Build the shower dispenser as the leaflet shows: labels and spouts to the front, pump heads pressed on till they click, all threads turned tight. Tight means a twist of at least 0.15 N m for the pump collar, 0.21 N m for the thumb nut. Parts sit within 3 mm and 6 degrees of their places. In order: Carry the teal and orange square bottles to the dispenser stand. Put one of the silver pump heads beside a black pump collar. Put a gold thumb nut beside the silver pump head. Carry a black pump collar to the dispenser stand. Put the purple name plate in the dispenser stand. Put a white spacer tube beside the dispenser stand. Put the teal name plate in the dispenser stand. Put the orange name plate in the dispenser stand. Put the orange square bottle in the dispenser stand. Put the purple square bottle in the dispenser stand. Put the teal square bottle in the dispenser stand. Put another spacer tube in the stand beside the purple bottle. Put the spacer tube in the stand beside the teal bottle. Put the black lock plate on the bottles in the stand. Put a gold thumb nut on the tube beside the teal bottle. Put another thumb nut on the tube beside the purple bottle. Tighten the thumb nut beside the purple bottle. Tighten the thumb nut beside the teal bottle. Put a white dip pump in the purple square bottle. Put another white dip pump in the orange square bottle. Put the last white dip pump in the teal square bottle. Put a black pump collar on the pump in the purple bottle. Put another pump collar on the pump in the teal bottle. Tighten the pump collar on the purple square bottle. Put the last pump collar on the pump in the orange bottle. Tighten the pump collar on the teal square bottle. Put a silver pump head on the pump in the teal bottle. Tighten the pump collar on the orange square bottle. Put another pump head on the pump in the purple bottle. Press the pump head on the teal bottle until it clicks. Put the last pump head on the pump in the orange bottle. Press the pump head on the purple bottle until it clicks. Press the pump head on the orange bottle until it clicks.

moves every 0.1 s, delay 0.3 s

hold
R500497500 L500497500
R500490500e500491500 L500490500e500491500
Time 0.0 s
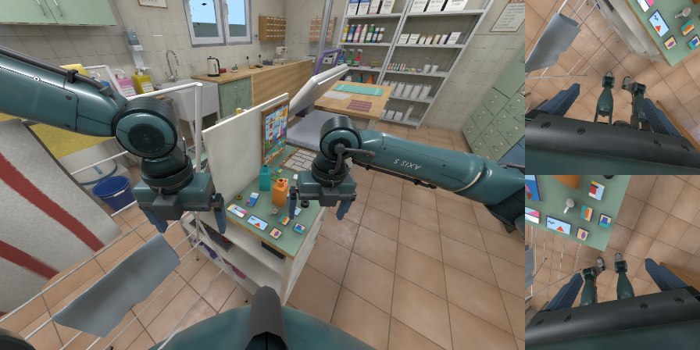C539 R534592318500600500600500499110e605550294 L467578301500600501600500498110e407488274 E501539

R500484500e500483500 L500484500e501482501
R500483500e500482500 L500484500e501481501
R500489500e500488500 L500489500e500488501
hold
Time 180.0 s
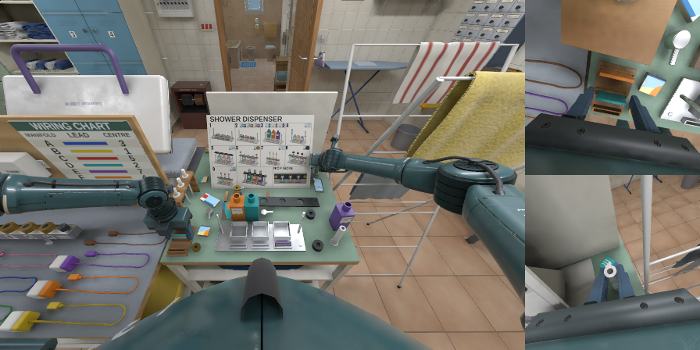C544 R563626402509564576599500488017e593558301 L436635318500600500600500500062e383543280 E500544

hold
hold
hold
L501493500
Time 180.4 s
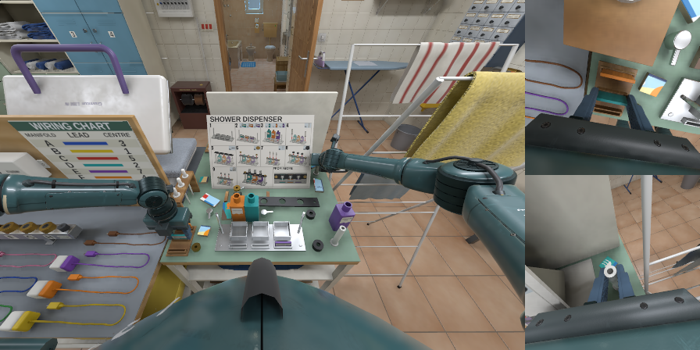C544 R563626402509564576599500488017e593558301 L436635318500600500600500500049e383543280 E500544

L503485500
L512476499
L524472498
L536478496
L545487495e524495527
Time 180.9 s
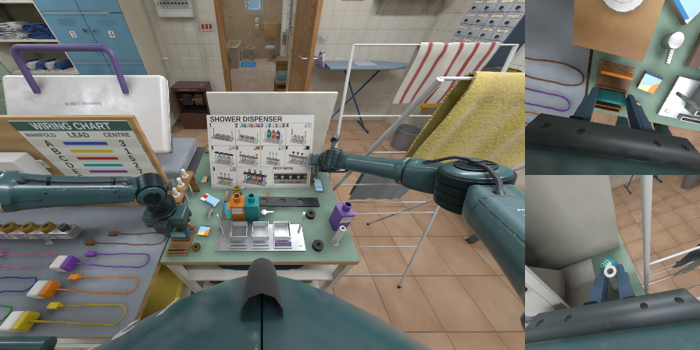C544 R563626402509564576599500488017e593558301 L437631318500600500600500500049e383542279 E500544

L549495494e530498531
L550500495e534502531
L550503494e537506530
L549504494e539506527
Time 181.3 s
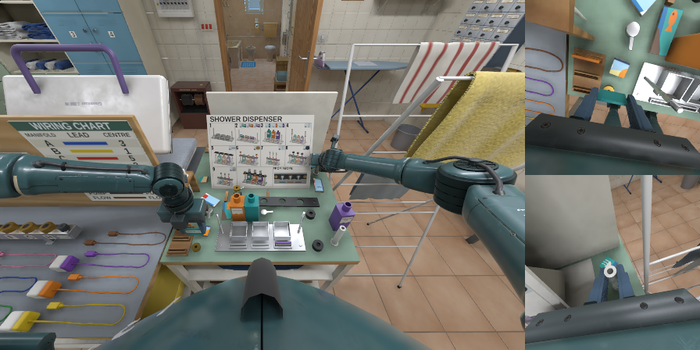C544 R563626402509564576599500488017e593558301 L451623316500600500600500500049e388539287 E500544

L546504495
L540504495
L523503497
L507501499
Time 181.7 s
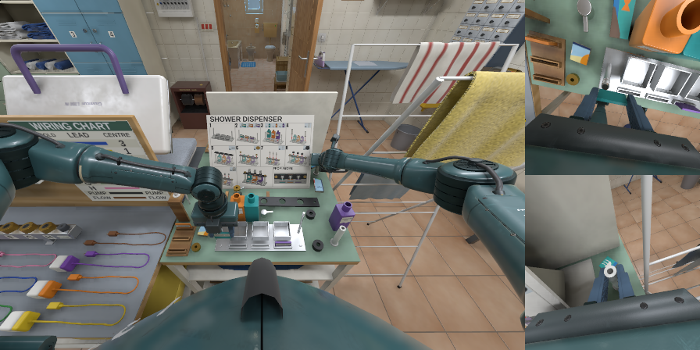C544 R563626402509564576599500488017e593558301 L475624314499600500600501500049e404540300 E500544

hold
hold
hold
hold
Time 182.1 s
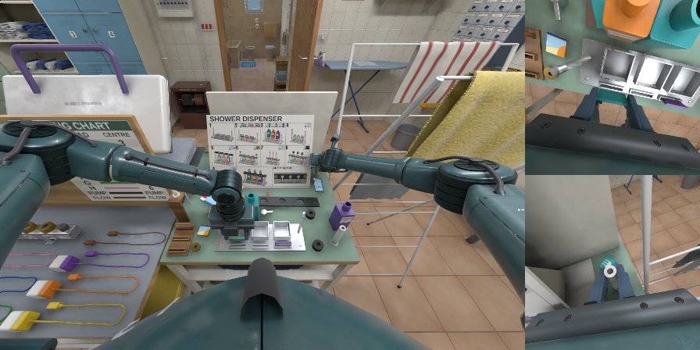C544 R563625402509564576599500488017e593558301 L483625312500600500600500500049e414542304 E500544

L499512499
L498524497
L499525497
L500519499
L500511500
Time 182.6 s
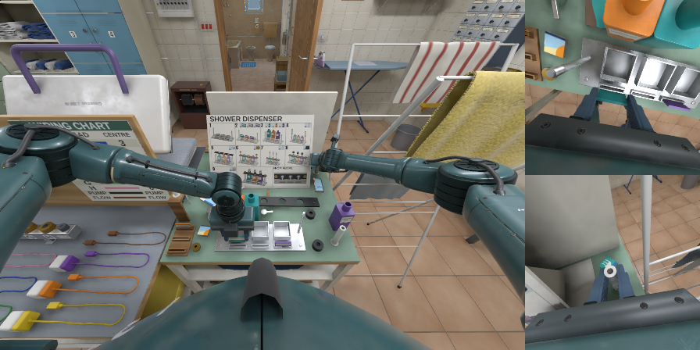C544 R563625402509564576599500488017e593558301 L483626312500600500600500500049e414543304 E500544

hold
hold
hold
L499502500500500500510
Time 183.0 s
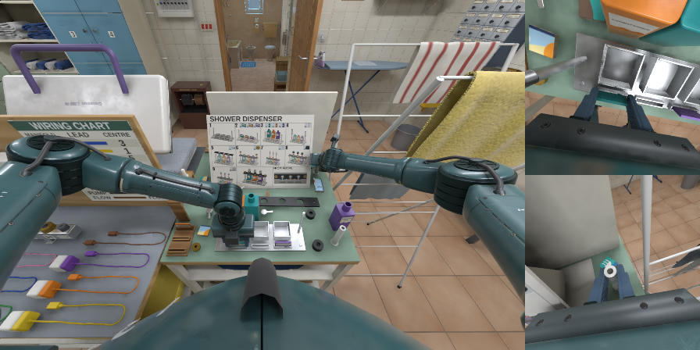C544 R563625402509564576599500488017e593558301 L483635312500600500600500500049e415549304 E500544

L499502500500500500508e502497501
Le502497501
hold
L501493500
L500483500
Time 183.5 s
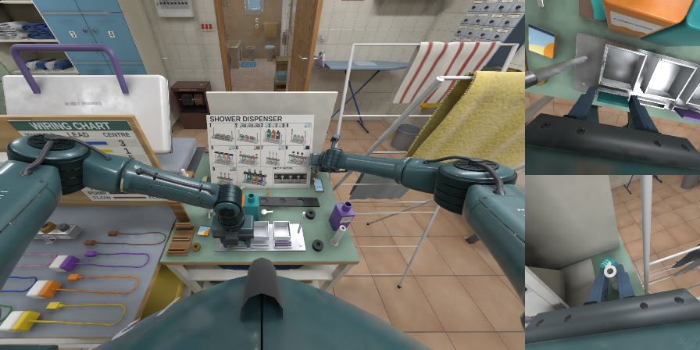C544 R563626402509564576599500488017e593558301 L482635312500600499600500500059e415548304 E500544

L497475499501500500505
L492470496503500500500
L479474499505500500500
L461484507505500500500
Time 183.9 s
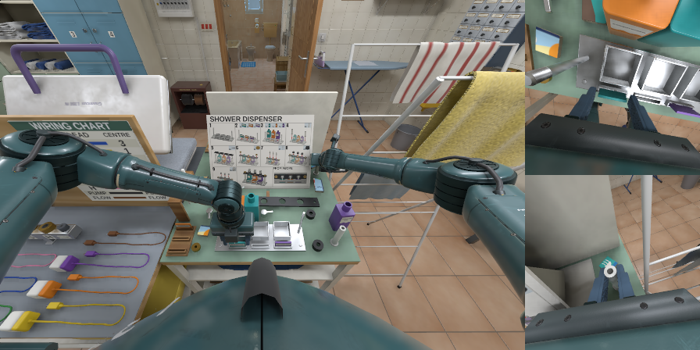C544 R563626402509564576599500488017e593558301 L482630312500600500600500500057e415546304 E500544

L449494513505500500500e456489472
R500500500 L446499516506500500500e457491468
L446501518506500500500e462497466
L447502519506500500500e466500465
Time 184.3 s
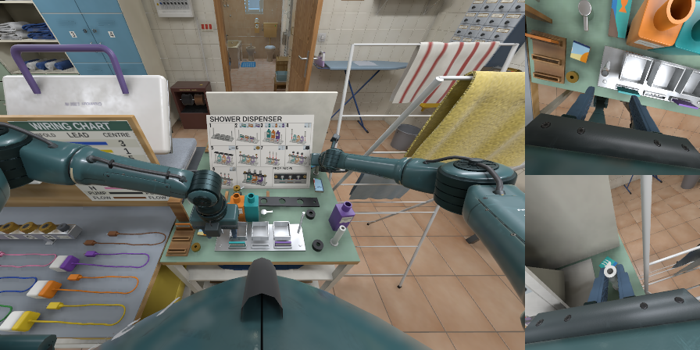C544 R563626402509564576599500488017e593558301 L470621313500600507600500500062e404539299 E500544

L449502519506499501500e470500466
L454502519505499501500e477499471
L467501514504500500500
L484500507
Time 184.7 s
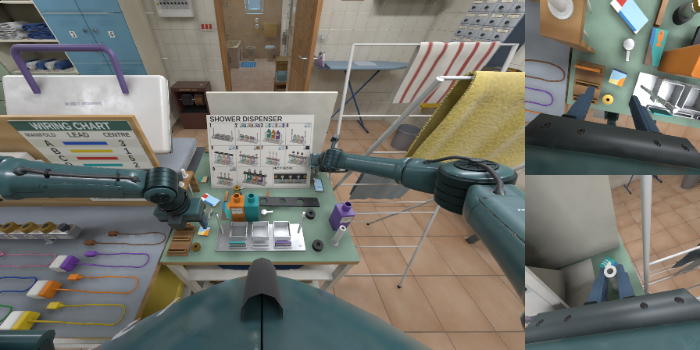C544 R563626402509564576599500488017e593558301 L447622321501599516600499501062e386537284 E500544

hold
hold
hold
L501513503
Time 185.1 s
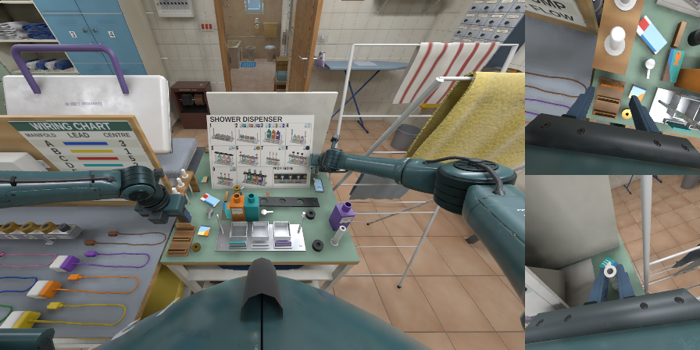C544 R563626402509564576599500488017e593558301 L435622326501598521600499501062e379538274 E500544

L501525506
L501529507
L501526506
L500516503
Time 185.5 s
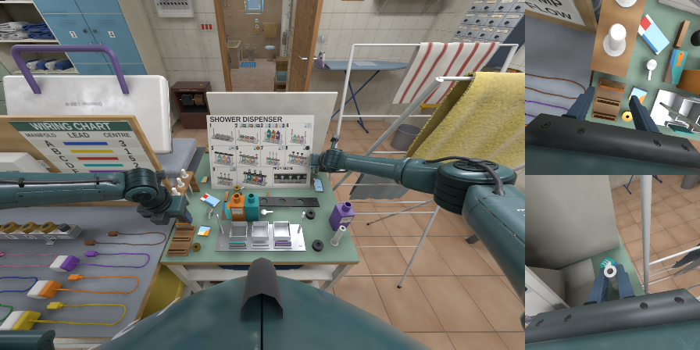C544 R563626402509564576599500488017e593558301 L435626327500598521600500501062e380538276 E500544

hold
L500500500
L500499500500500501483
hold
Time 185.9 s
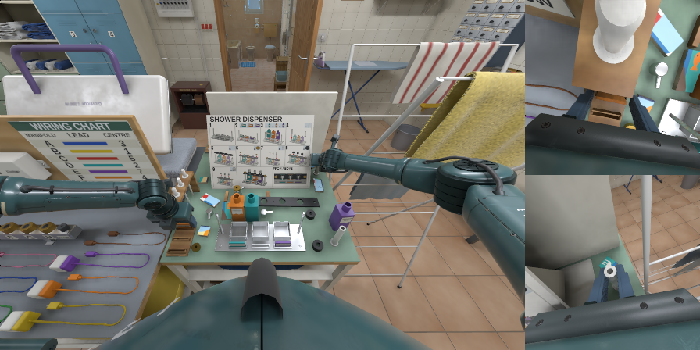C544 R563626402509564576599500488017e593558301 L435635329500598521600500501062e383543280 E500544

hold
hold
hold
hold
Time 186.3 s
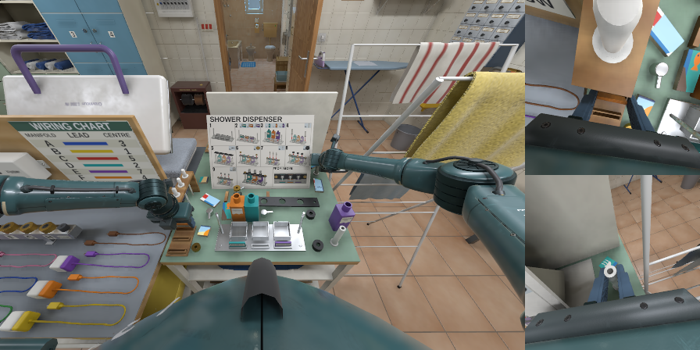C544 R563626402509564576599500488017e593558301 L435635329499598521600500501051e383543280 E500544

L501494500
L503487499e498491499
L518482492
L536480485
L543480481
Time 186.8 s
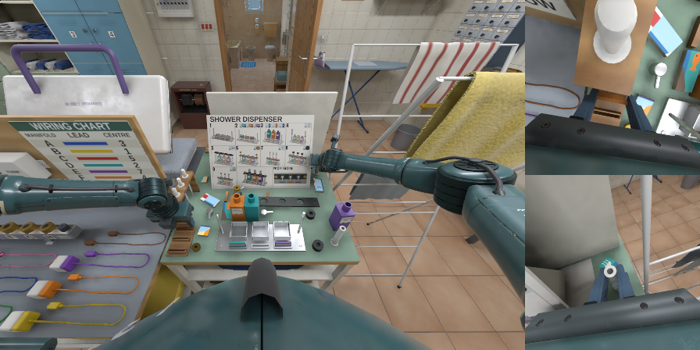C544 R563626402509564576599500488017e593558301 L435634329499598521600501501049e383543280 E500544

L545481480e520495522
L547483479e525493526
L548485479e531496528
L549487480e534500528
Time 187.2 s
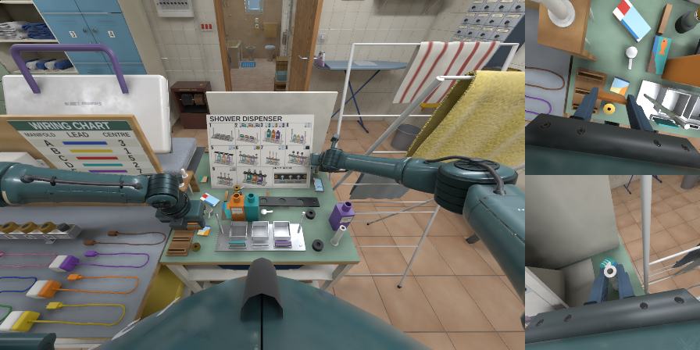C544 R563625402509564576599500488017e593558301 L450624322499598521600501501049e386539284 E500544

L549490480e539501528
L550495481e547502528
L551501484e551507526
L551509490e552512521
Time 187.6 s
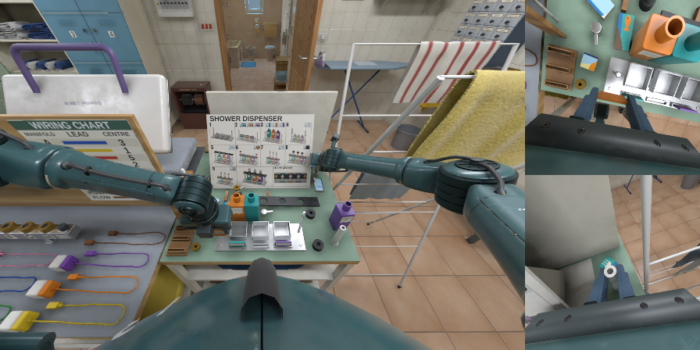C544 R563625402509564576599500488017e593557301 L471617313499598521600501501049e399537296 E500544

L547515497500500499500
L534515511
L519514522
L507509518
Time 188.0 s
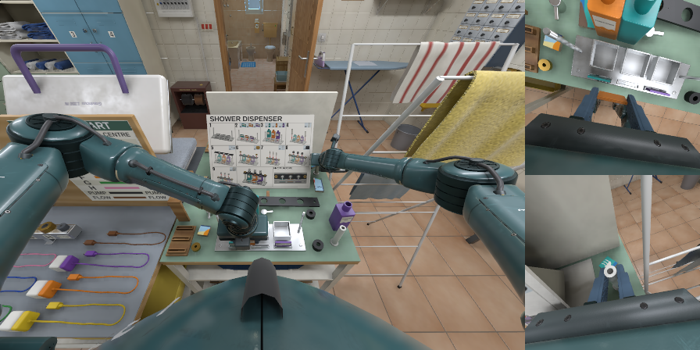C544 R563625402509564576599500488017e593557301 L493619307499598520600501501049e421540307 E500544

L502503507
L500500501
hold
L499501500
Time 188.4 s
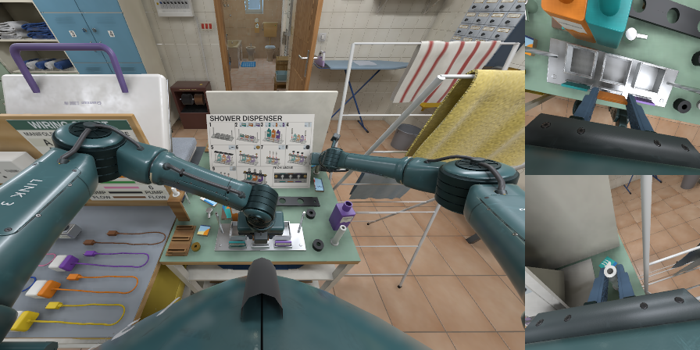C544 R563625402509564576599500488017e593557301 L501624313499598520600500501049e431545309 E500544

L499508498
L498516495
L499515496500501500500
L500510499
L500511500
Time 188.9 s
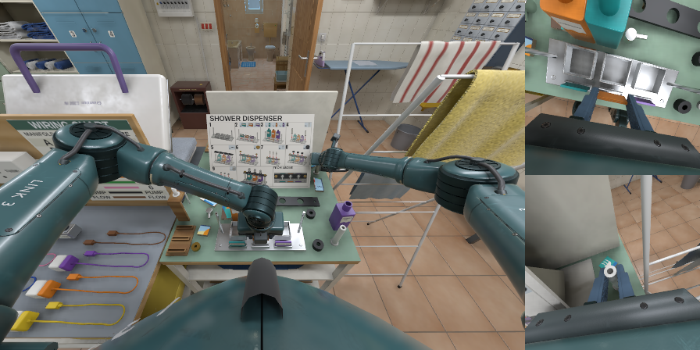C544 R563625402509564576599500488017e593558301 L501625313500598520600500501049e431546309 E500544

L500514500e504504500
L500510499e504502500
Le501500500
hold
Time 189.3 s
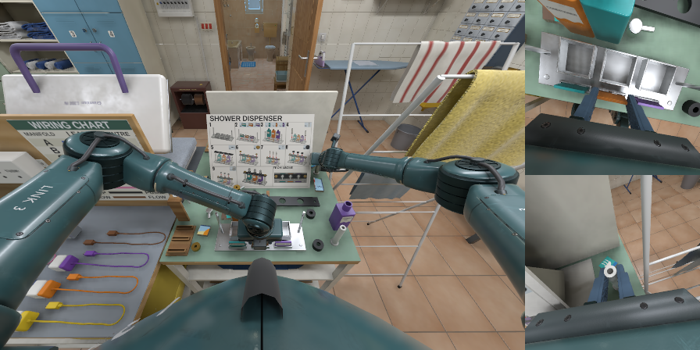C544 R563625402509564576599500488017e593557301 L501631312500598520600500500049e431550309 E500544

hold
L500501500500500500510
L500501500500500500508
hold
